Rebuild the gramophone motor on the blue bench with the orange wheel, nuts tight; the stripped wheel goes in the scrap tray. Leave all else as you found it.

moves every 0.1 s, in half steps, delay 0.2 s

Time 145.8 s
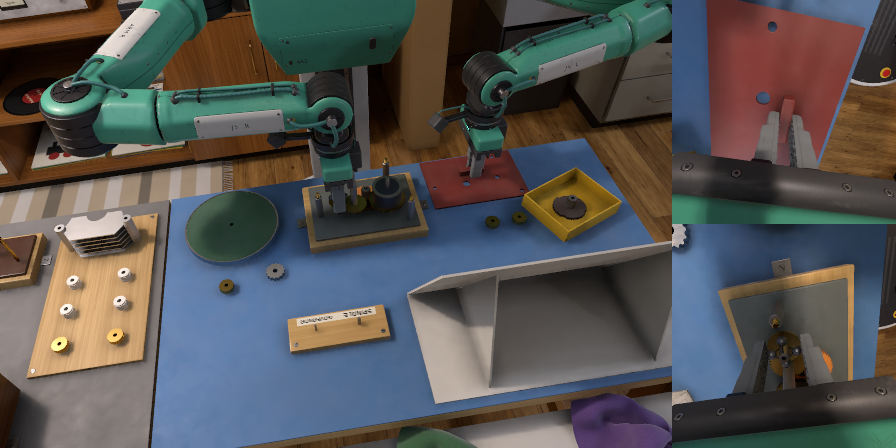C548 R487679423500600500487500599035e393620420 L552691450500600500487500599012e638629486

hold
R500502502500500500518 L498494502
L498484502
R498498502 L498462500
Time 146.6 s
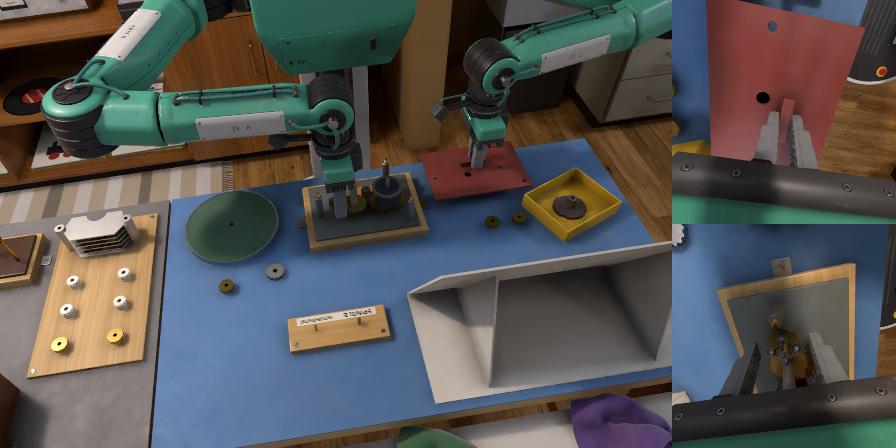C548 R487676423500600500487500599053e394619420 L551680450500600500487500599012e638625484

R487440488 L409406467498500500500
R471456474e475474509 L392410460
R453474458e458484515 L382416459e403448387
R435490442e445498521 L380436461e394456398
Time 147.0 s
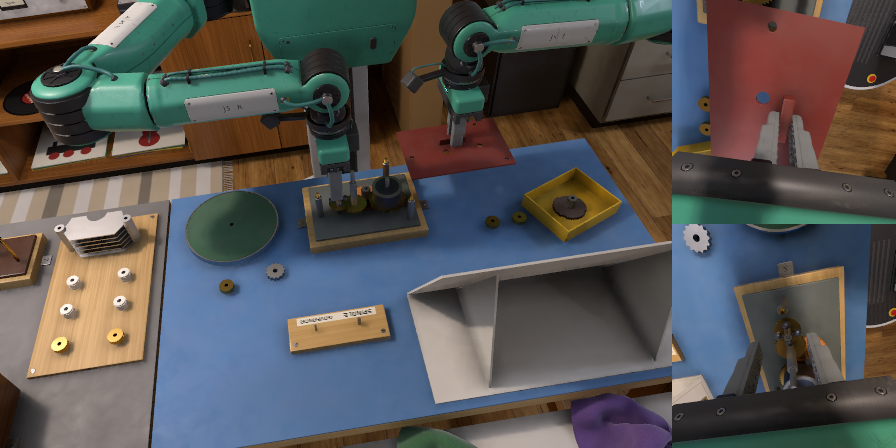C548 R484665420500600500487500599048e390613421 L534661443501600500487500599012e624617463

R424500428e436506526 L382456461e394470412
R421516424500500500500e440514525 L390476462498500502500e400482429
R425536426e449522522 L401492466e412492445
R439552440e463528520 L427504475e432500461
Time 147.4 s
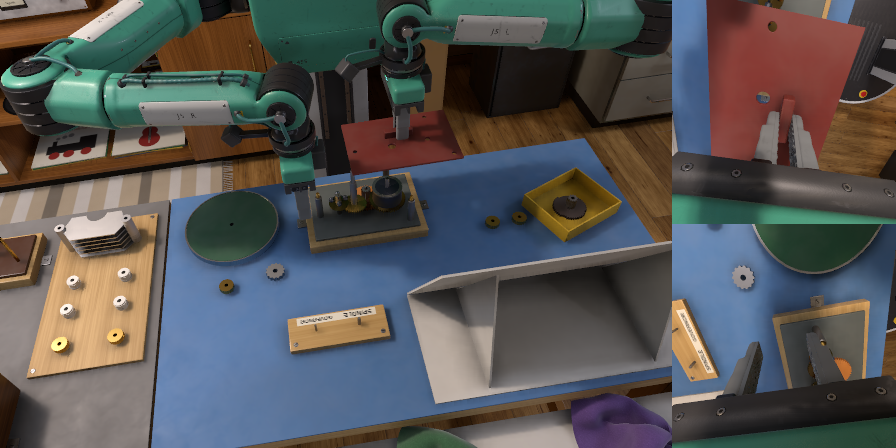C548 R471664407501600500487500599048e381612425 L511652436501600500487500599012e606610447

R455560458e474530515 L452512484
R475556477 L479524493
R489544491 L496534500
R498526498 L504528502
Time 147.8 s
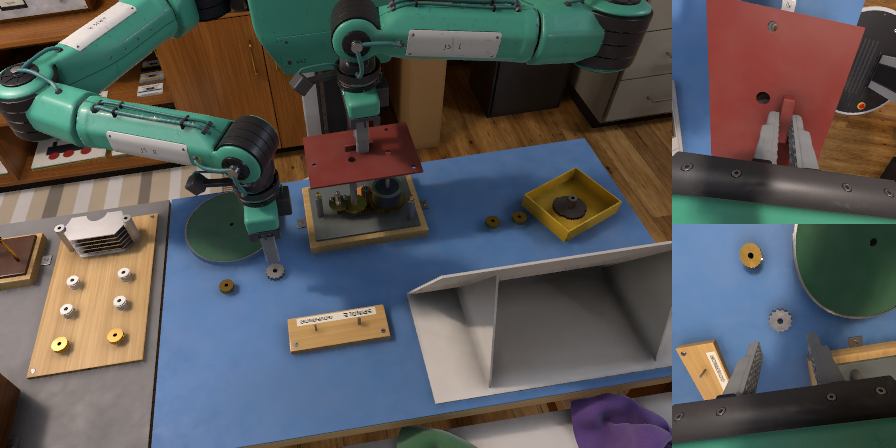C548 R458676395501600500487500599048e372618430 L496654431500600500487500599012e590609438

R502510502 L504514502
R501502504 L502502502
hold
hold
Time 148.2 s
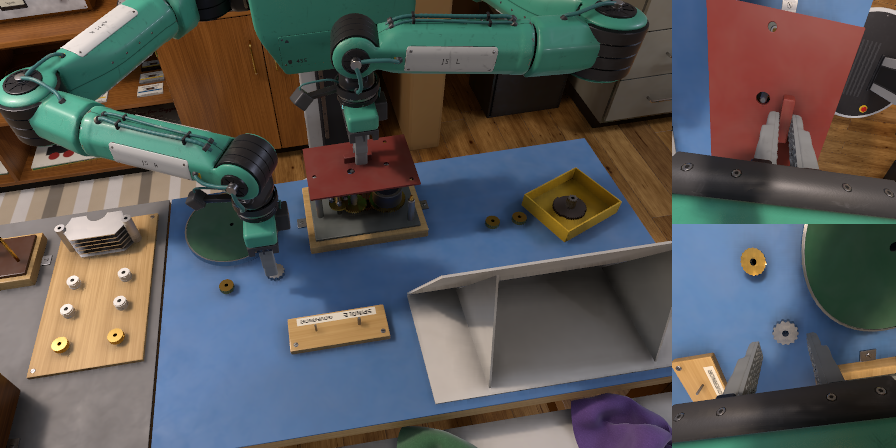C548 R458681394501600500487500599048e371621431 L496660431500600500487500599012e589613438

hold
R502498502
R504498502 L504494502
L506494503
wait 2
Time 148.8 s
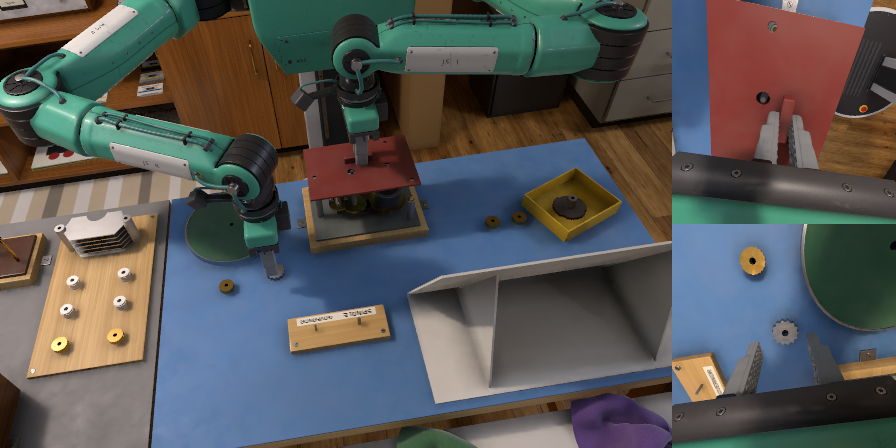C548 R458681394501600500487500599048e371621430 L497660431500600500487500599012e589613438

hold
R502498502 L500500502
L500508502
L500518504
L500524504
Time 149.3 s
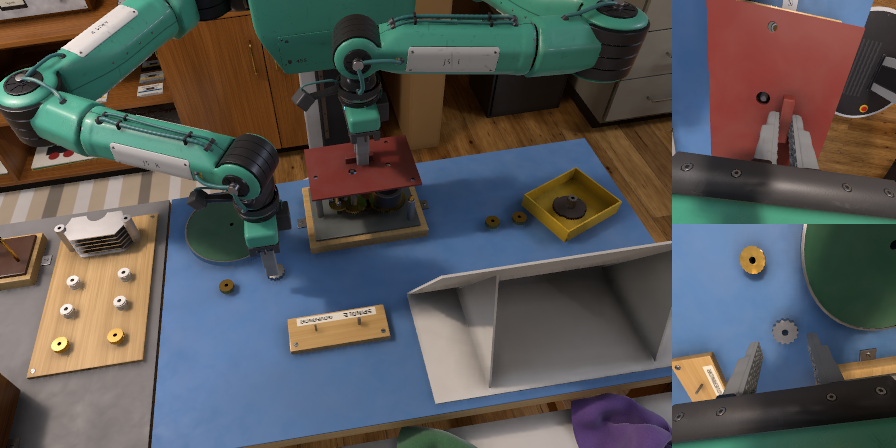C548 R458681394501600500487500599048e372621430 L497660431500600500487500599012e590613438

L502518502
L502506502
L502498502498500502500
hold
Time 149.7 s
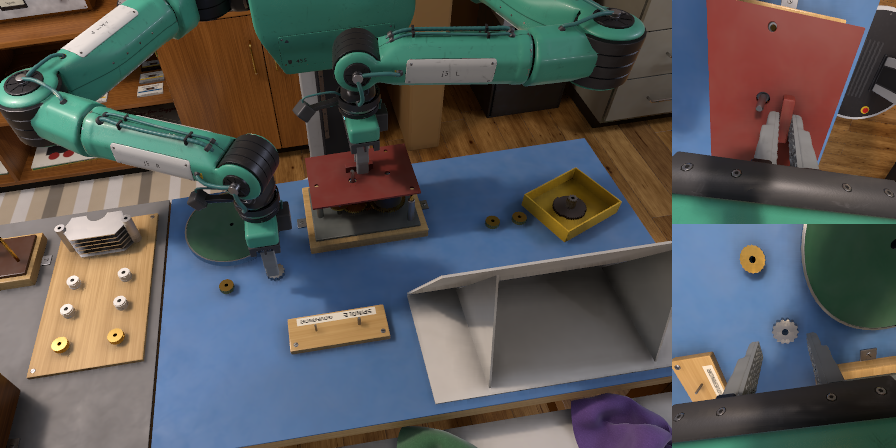C548 R458681394501600500487500599048e372621430 L497666431500600500487500599012e590617438

hold
L500494502
hold
hold
L500494504
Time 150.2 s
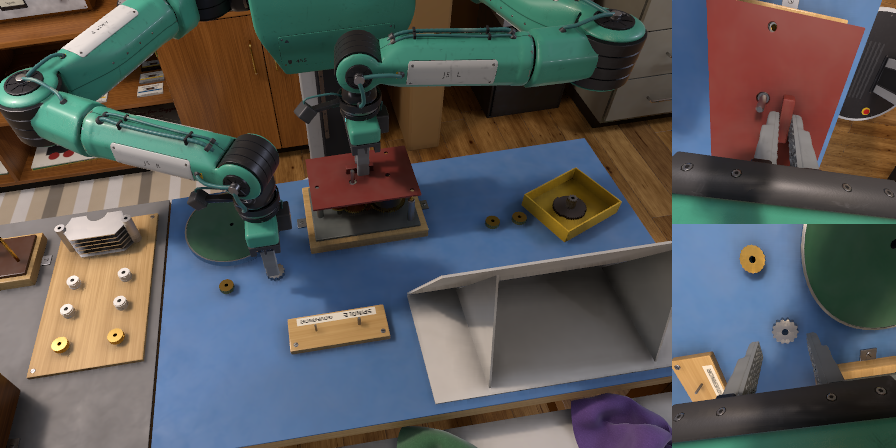C548 R458681394501600500487500599048e372621430 L497666431499600499487501599012e590617438

hold
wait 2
L500498502
L500504502
L502508502
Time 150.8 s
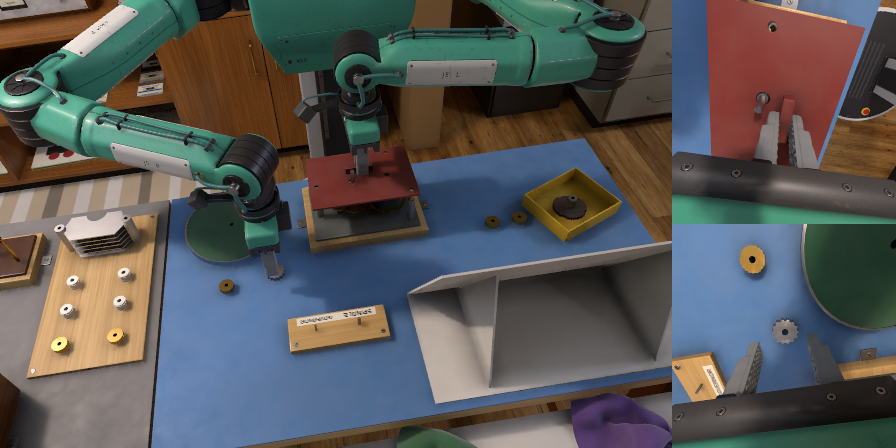C548 R458681394501600500487500599048e372621430 L497666431500600499487501599012e590617438

L502510502
L502506502
hold
L500494502
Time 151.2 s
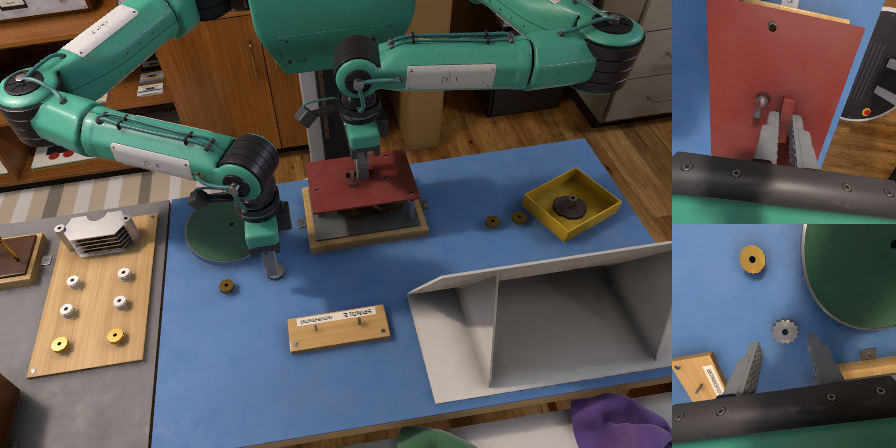C548 R458681394501600500487500599048e372621430 L497670431500600499487501599012e590619438

hold
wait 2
R500502504 L502500502
R500510504 L502504502
R500526504 L500506502
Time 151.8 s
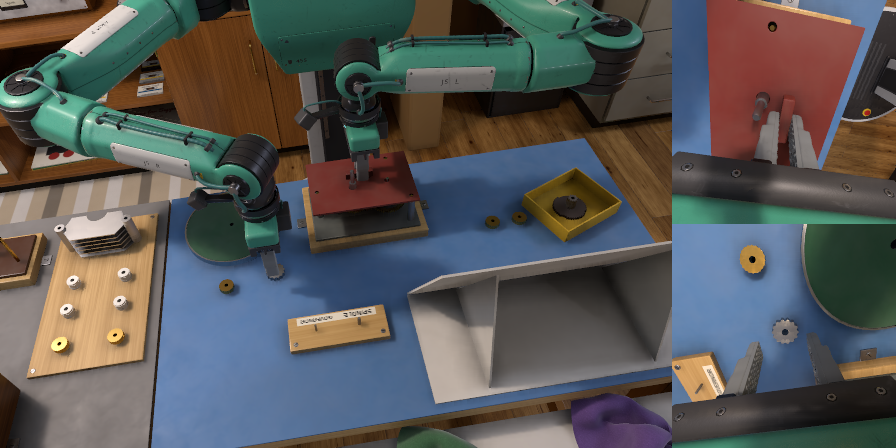C548 R458681394501600500487500599048e372621430 L497670431500600499487501599012e590619438

R501536504 L500502502
R501536504 L500500502
R500530502
R500516502
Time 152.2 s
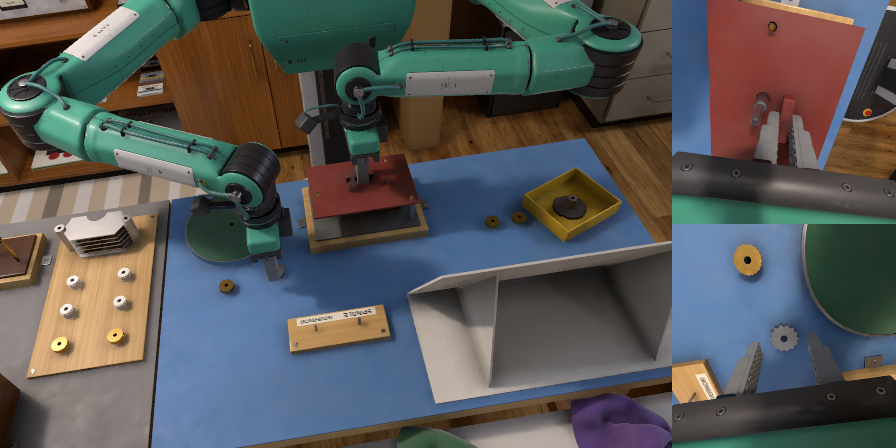C548 R458687395501600500487500599048e372624430 L497672431500600499487501599012e590620438

R502506502
hold
hold
R500498502500500500460
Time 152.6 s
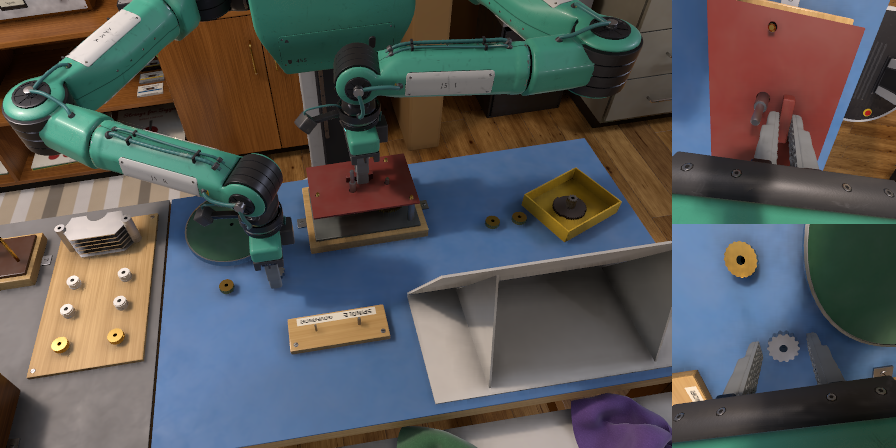C548 R458691395501600500487500599048e372626431 L497672431500600499487501599012e590620438

R500498502500500500460
R500498502500500500463
hold
hold
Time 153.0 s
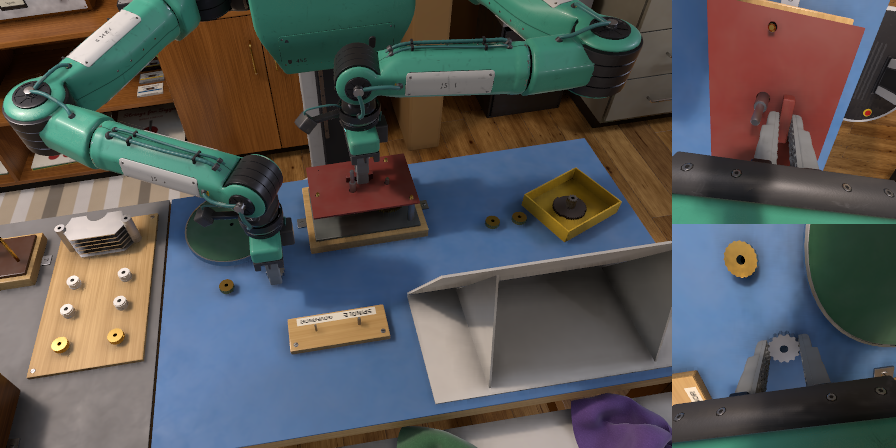C548 R458691395501600500487500599031e372626431 L497672431500600499487501599012e590620438

hold
hold
hold
L502502502500500500516
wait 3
L500496502
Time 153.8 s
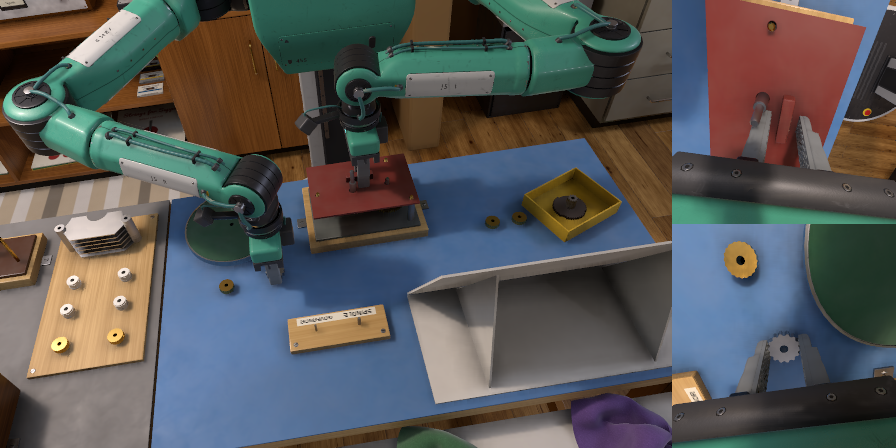C548 R458691395501600500487500599031e372626431 L497672431500600500487500599028e590620438

L500492502
R502496502 L500478502
R502492502 L502458502
R502476502 L502440502
R503458504 L502430502
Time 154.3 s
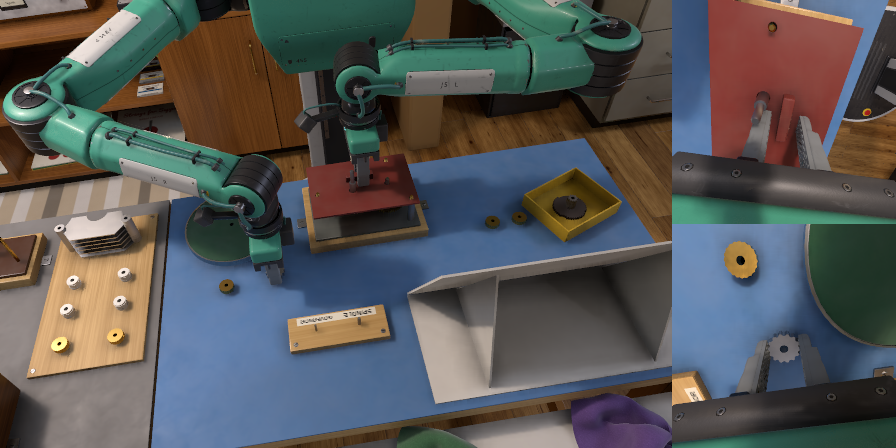C548 R458691395501600500487500599031e372626431 L496669431500600500487500599028e590618438

R513440510e507470493 L510436501500496500516
R526426517e515462490 L525454497500490500500e523470513
R548416532e533462480 L550472490500484500500e545480524
R573414547e554464472 L576486485500476500500
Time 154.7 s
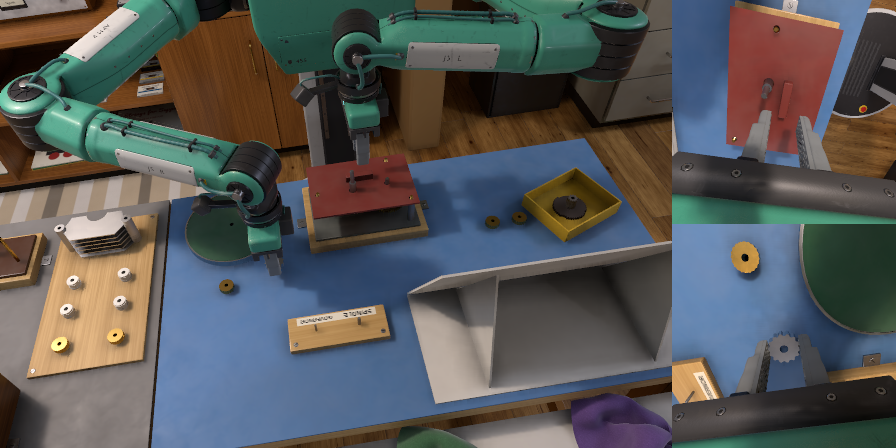C548 R459682396501600500487500599031e373620429 L498656431500600499485501599044e592611439

R590416558e566460468 L599500482500468500500
R597416562 L612502478500464500500
R599424565 L616514478500462500500
R597440564 L616530476500460500500
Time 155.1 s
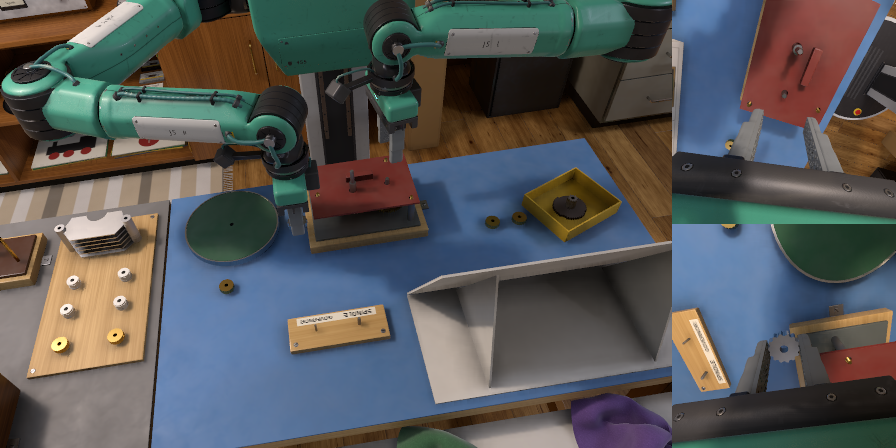C548 R473666404500600500487500599031e382613425 L512653427500600499469501595044e603610446

R595462564 L612550476500460500500
R591482562e595484482 L610568477500462500500
R580492554e584484488 L597578480500468498500
R563496544 L576578485500474498500
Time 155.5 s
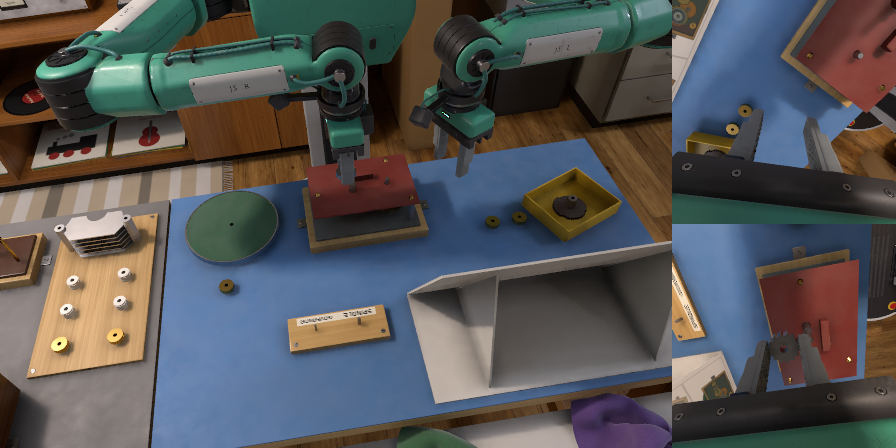C548 R494653418500600500487500599031e401606419 L537660421499600499443500582044e622615461

R538504531 L548568490498482498500
R518514516 L523550495498490500500
R503518506 L506534499
R498514502 L500518500e500502500
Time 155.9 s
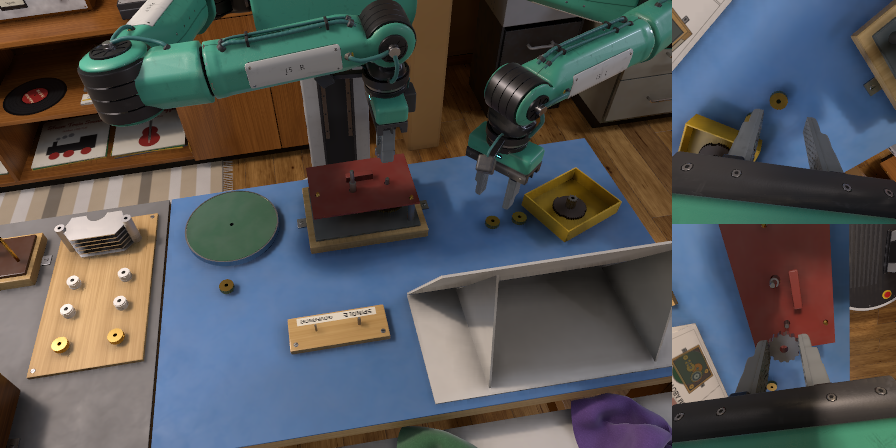C548 R509653427500600500487500599031e416604416 L554677417499600499427500569044e630623472

R498508502
L498498502
hold
hold
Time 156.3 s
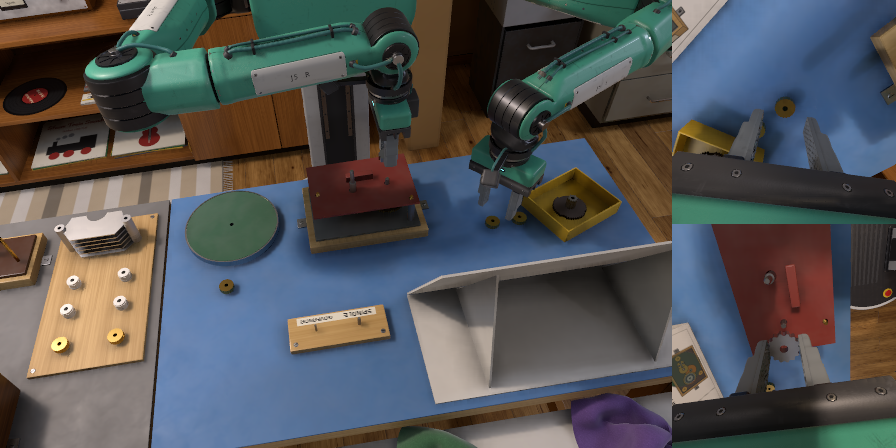C548 R510656428500600500487500599031e417606416 L556682416499600499426500568044e631624473

hold
hold
hold
R494500501 L496498501
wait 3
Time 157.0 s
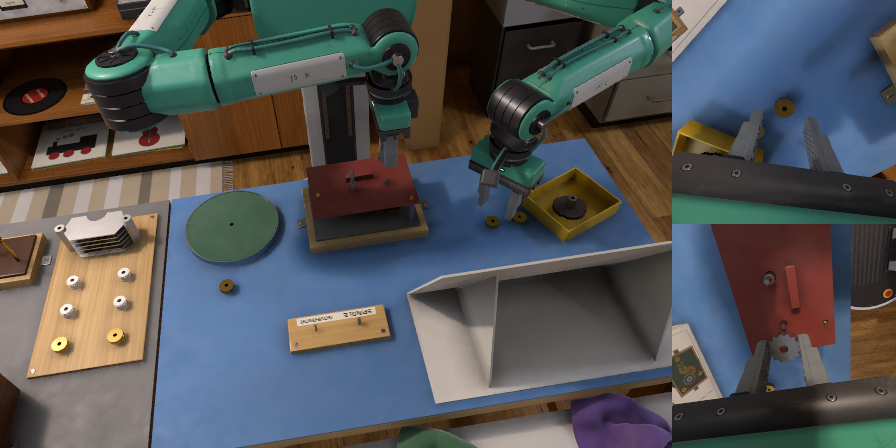C548 R509656428500600500487500599031e417606416 L555682416499600499426500568044e631624473

R498502502
R498510502
R498526502
R498536502
R498536502e500516498
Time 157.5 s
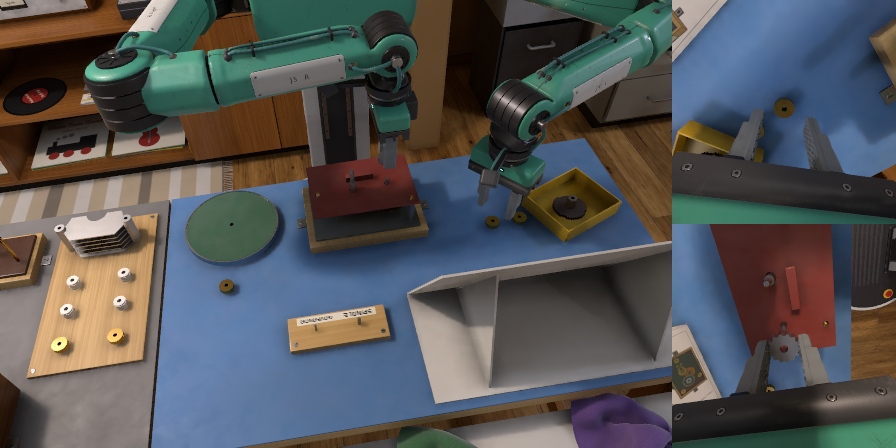C548 R509658428500600500487500599031e417607416 L555682416499600499426500568044e631624473

R498530502
R498520502
hold
R498500502 L498496502
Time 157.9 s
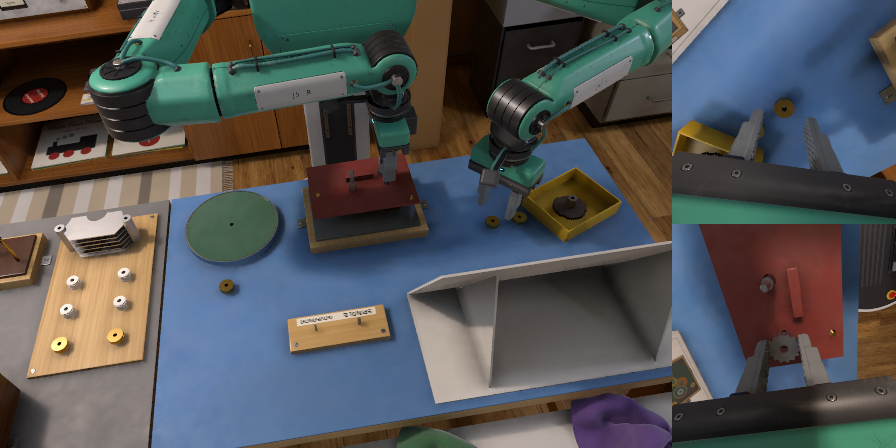C548 R509665427500600501487499599031e417610416 L555682416499600499426500568044e631623473

hold
hold
hold
R498502502
R500508502
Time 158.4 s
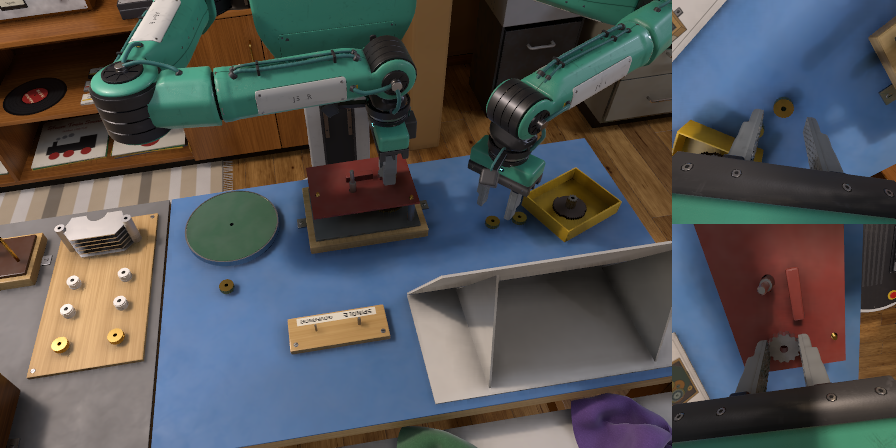C548 R509667428500600500487500599031e417611416 L555682416499600499426500568044e631623473

R500510502
R498508502
hold
hold
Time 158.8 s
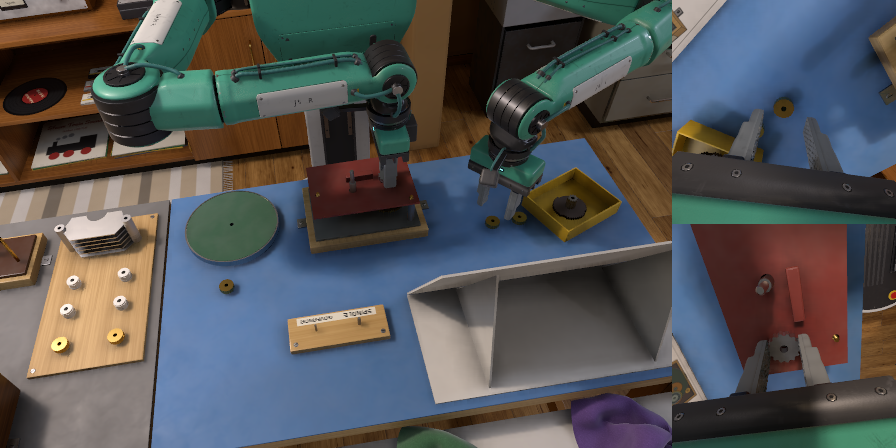C548 R509669428500600501487499599031e417612416 L555682416499600499426500568044e631623473

R498498502
hold
R498500502
R498504502 L498504502
R498510502 L498512502500500498500
R498510502 L498524502
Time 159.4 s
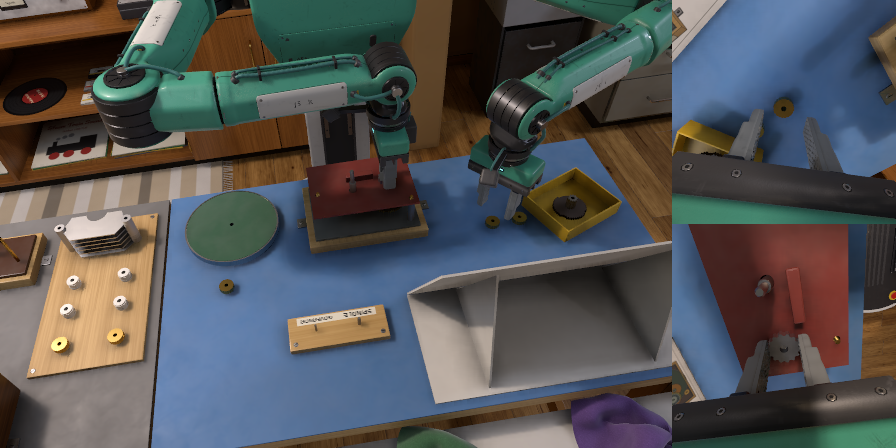C548 R509669428500600500487500599031e417613416 L555682416499600499426500568044e631623473

R498508502 L498534502
L498534502
L498530502
L500518502
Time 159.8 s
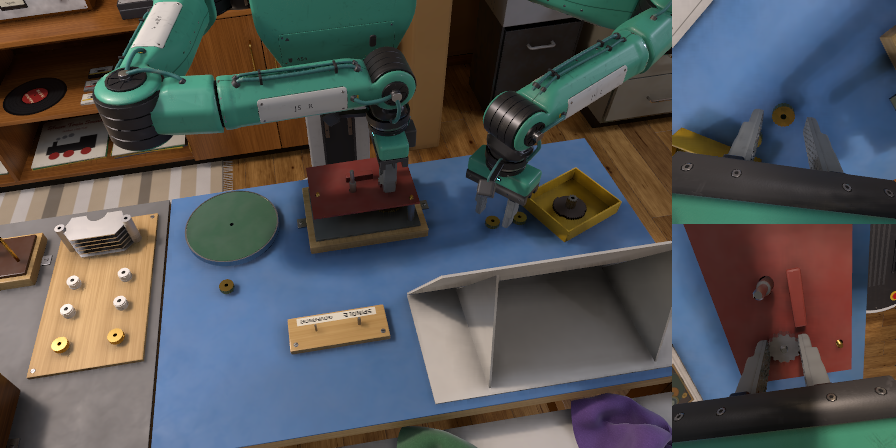C548 R509671427500600500487500599031e417614416 L555688416500600499426500568044e630625472

L500506502
L498500500
L498498502500500500460
L498498502500500500460
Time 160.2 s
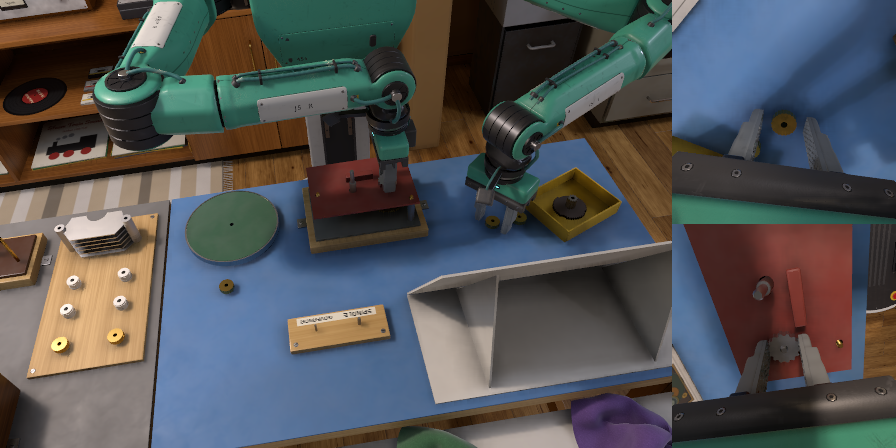C548 R509671427500600500487500599031e417614416 L555692416500600499426500568044e630627472

L498498502500500500460
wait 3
R498500502
R498498502500500500517
hold
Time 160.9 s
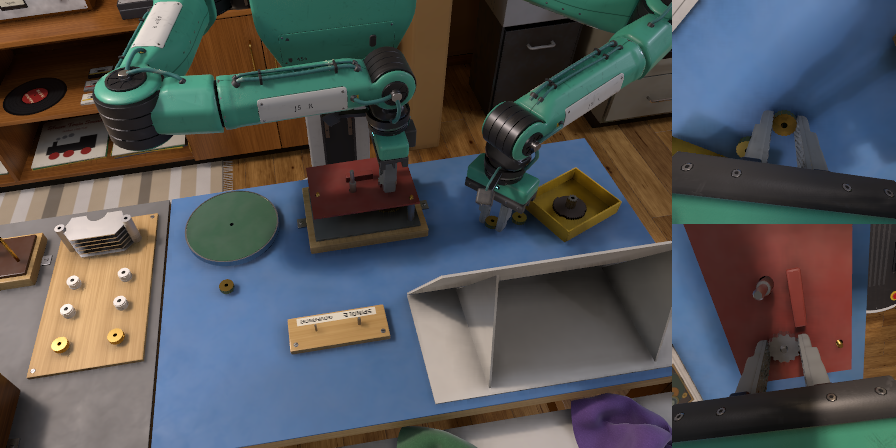C548 R509671427500600500487500599031e417614416 L555692416500600500426500568024e630628472

hold
hold
L498496502
R500492502 L498492502
R498482502 L498484502
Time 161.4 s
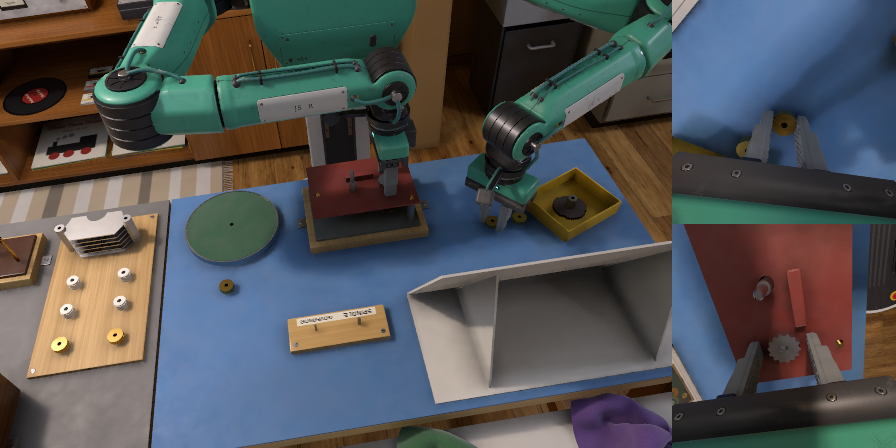C548 R509671427500600500487500599048e417614416 L555692416500600500426500568024e630628472

R496462501 L496462503500496500500
R492444499500500500496 L487440506500488500500
R475434489500496500500 L468422516500468500500
R455432476500492500500 L446414528500444500500e483466472
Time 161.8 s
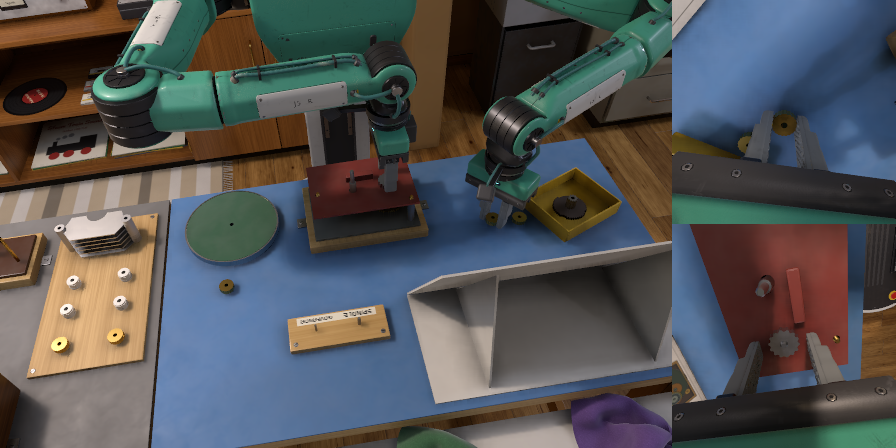C548 R509667427500600500487500599048e416612416 L555688416500600500426500567024e630626472

R430450463500490500500 L425416537500424498500e471464456
R413472455500486500500e415490516 L412426543502410498500e458470446
R406490448502484500500e409500519 L408448547502402500500e457480442
R402496446502484500500e412508523 L407468549500398502500
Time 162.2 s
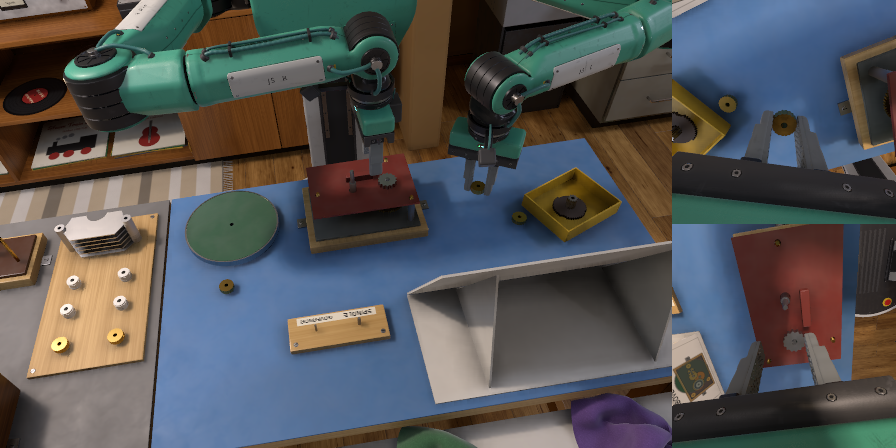C548 R500654423500600500482500598044e407606417 L545671422500600499406501534024e627619467

R400500447500482500500e410512529 L409486551500398500500
R400498447500482500500 L407492549500400500500
R398506445500484502500 L412498545500406500500
R394522443500482502500 L425500539500418502500
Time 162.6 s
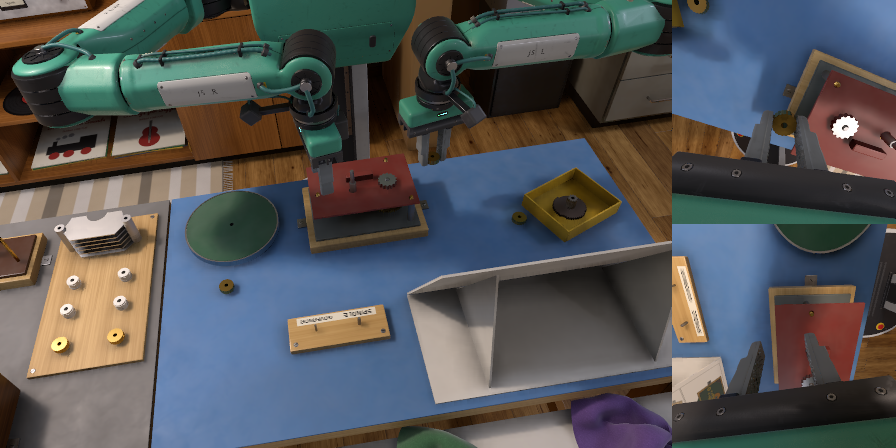C548 R479653411501600501470499595044e387607423 L525663432501600499408501461024e615615455

R393540440500482500500 L446504532500438502500
R394562443500482500500e435528540 L469516520500464500500
R404578448498482502500 L487524508500482500500
R421584458498486502500 L498520504
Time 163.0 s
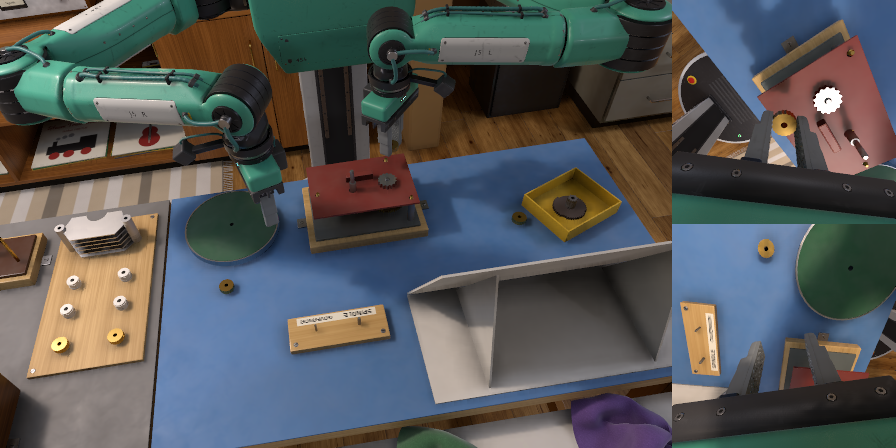C548 R456658398501600501457499590044e370612432 L509664441501600500446500416024e602615445

R443576471500490500500 L502512502
R468560484500494500500
R487542494
R498522500
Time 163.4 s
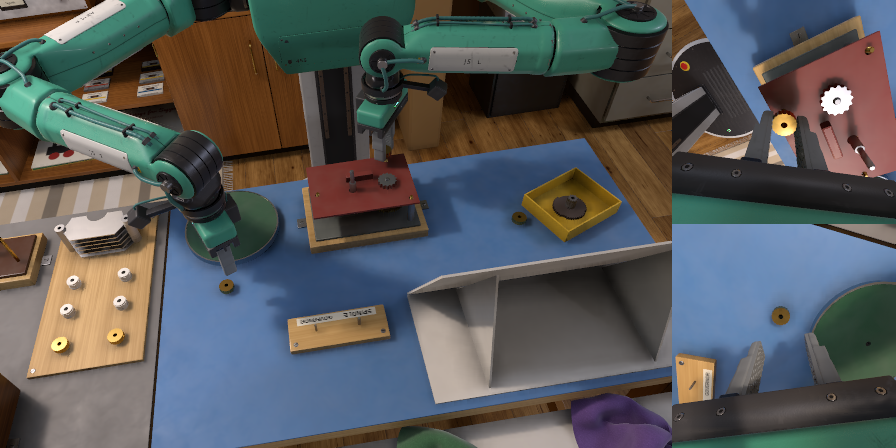C548 R438677388501600501447499585044e359620439 L507668442501600500453500412024e600618443

R502508502
R502500502
hold
hold
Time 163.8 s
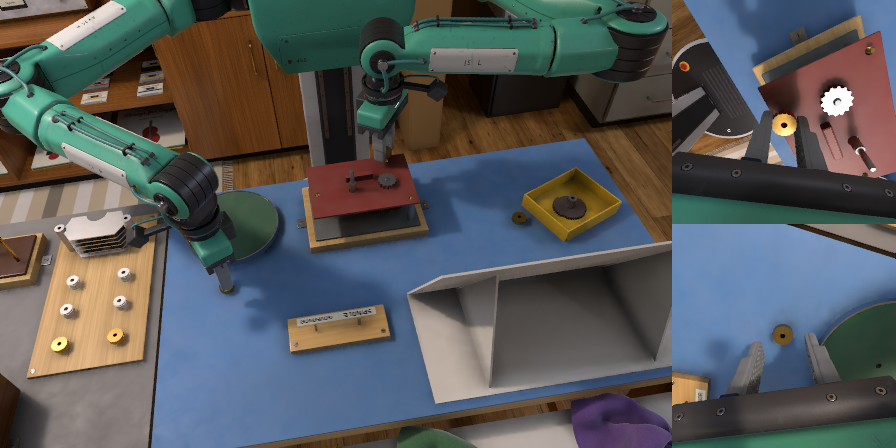C548 R437682387500600501447500585044e359622439 L508668442501600500453500412024e600618443

hold
hold
R504496502 L504500502
R506496503 L506500503
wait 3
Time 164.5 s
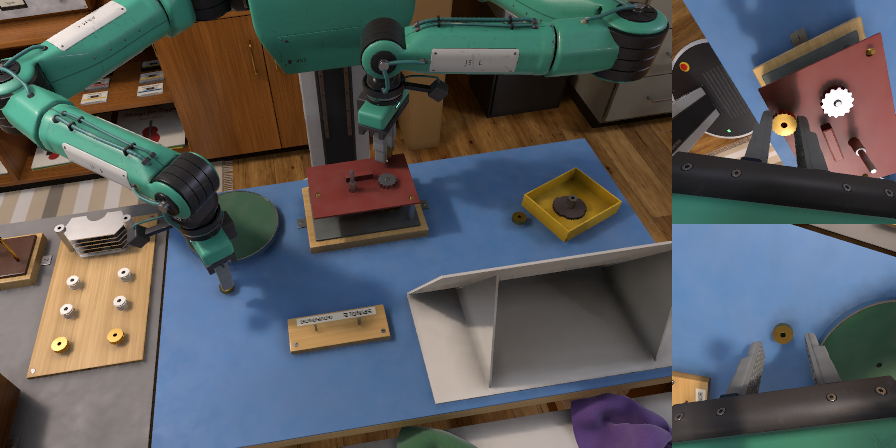C548 R437681387500600501447500585044e360622439 L508668442501600500453500412024e601618444

L500504502
L500510502
L502512502
L502510502
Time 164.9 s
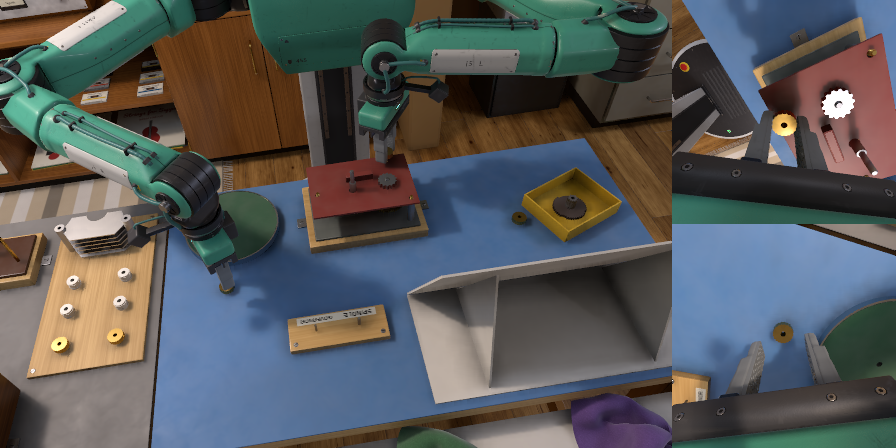C548 R437681387500600501447500585044e360622439 L508669442501600500453500412024e601618444

Le502498502
hold
R502500502
hold
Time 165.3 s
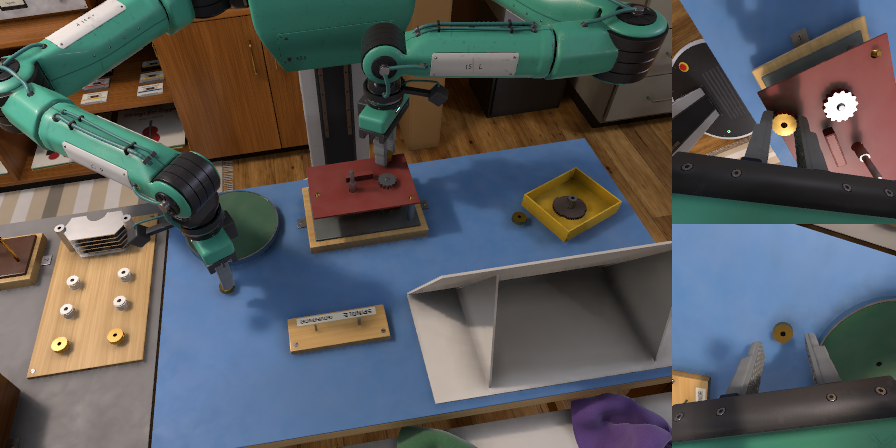C548 R437681387500600501447500585044e360620439 L508670442501600500453500412024e601618444

L502502502500508500500
L502502502500550500500
L502502502500594500500
L502502502500616500500
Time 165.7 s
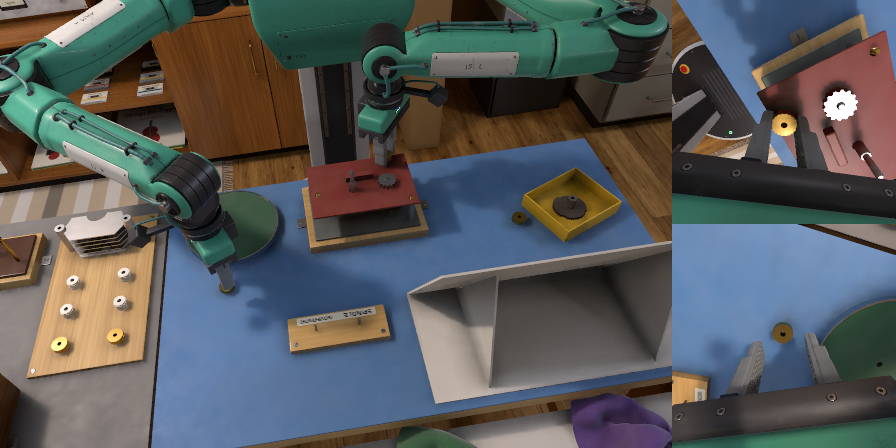C548 R437681387500600501447499585044e360620439 L508670442501600500440500420024e601619444

L502502502500620500500e502494500
L500502500502620500500
L500502500502620500500
L500502500500620500500
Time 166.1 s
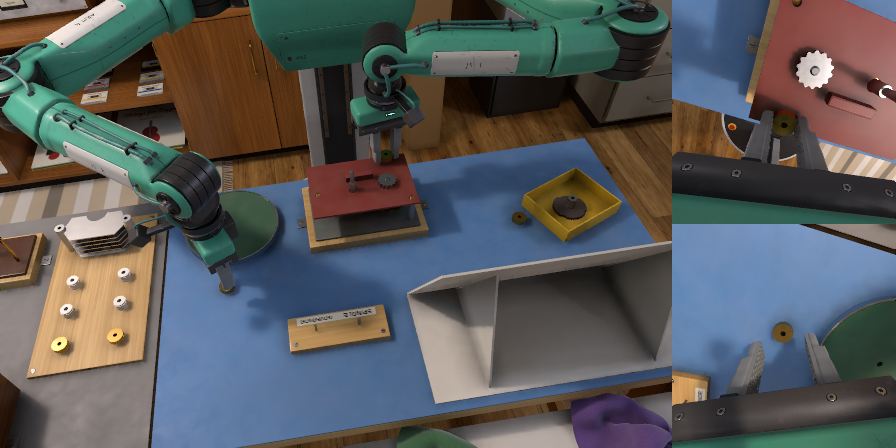C548 R437682387500600501447500585044e360621439 L508671442501600499401501484024e601618444

L500502500500620500500e498494500
L498502500500622502500
L498502502500622502500
L498502502500620500500
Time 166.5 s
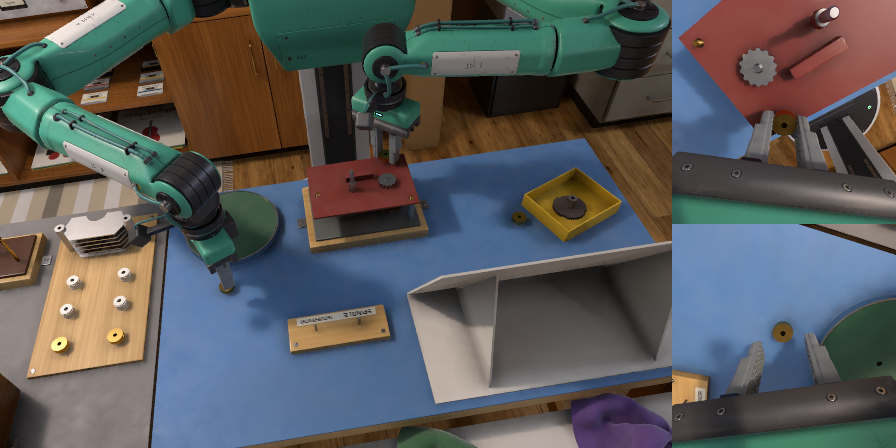C548 R437681387500600501447500585044e360621439 L508671442501600500425501567024e601617444

L498502502502620500500
L498502502502622500500e502498500
L498502502500622500500
L498502504500620500500
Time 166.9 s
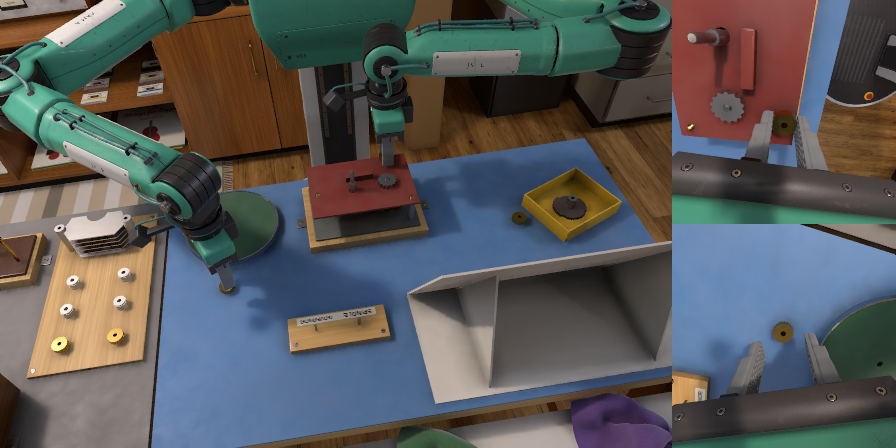C548 R437681387500600501447499585044e360620439 L509671442501600500517500599024e601616444

L498502504502620500500
L498502504502622500500
L498502504502622500500e500496498
L500502504502620500500
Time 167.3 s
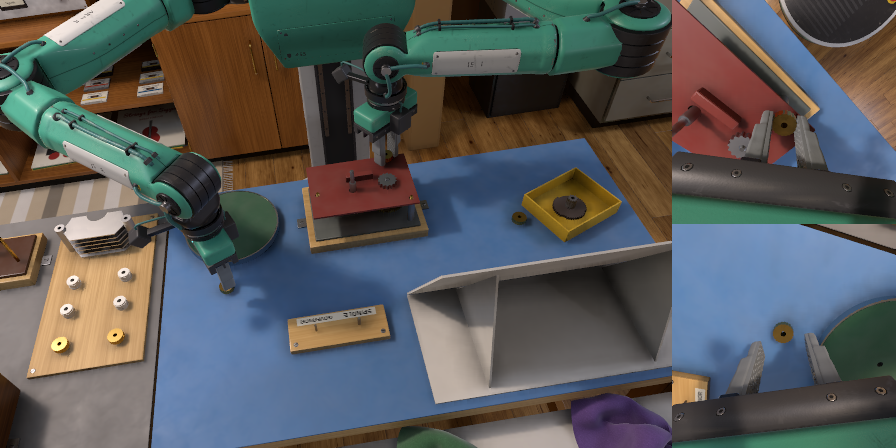C548 R437682387500600501447499585044e360619439 L508671442501600499581500558024e601616444

L499502506502620500500
L499502506500622500500e500496500
L500502504500622500500
L500502504500620500500
